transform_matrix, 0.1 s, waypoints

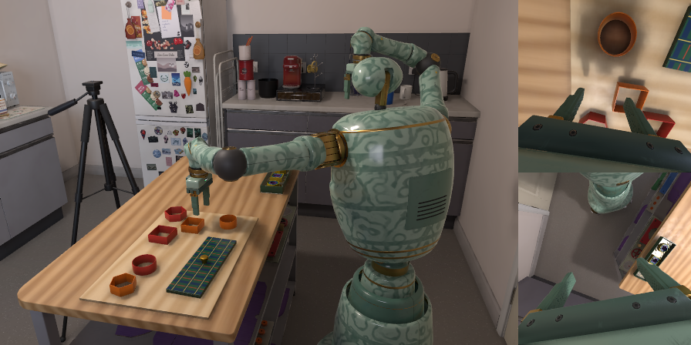R 387 -140 394, 0 0 -100, 0 100 0, 110. L 369 551 68, 0 0 -100, -70 72 0, 71. Base. Camera -877 953 695, 83 -42 -36, -46 -89 -2
right matrix: -1.000 0.000 -0.005 0.387 0.000 1.000 0.003 -0.140 0.005 0.003 -1.000 0.394; gripper: 0.110
left matrix: -0.716 -0.698 0.004 0.369 -0.698 0.716 0.003 0.551 -0.005 0.000 -1.000 0.068; gripper: 0.071
base: 0.000 0.000 0.000

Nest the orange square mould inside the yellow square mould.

right matrix: -1.000 0.000 -0.001 0.387 0.000 1.000 0.000 -0.140 0.001 0.000 -1.000 0.394
left matrix: -0.678 -0.735 0.003 0.341 -0.735 0.678 0.006 0.599 -0.006 0.002 -1.000 0.063
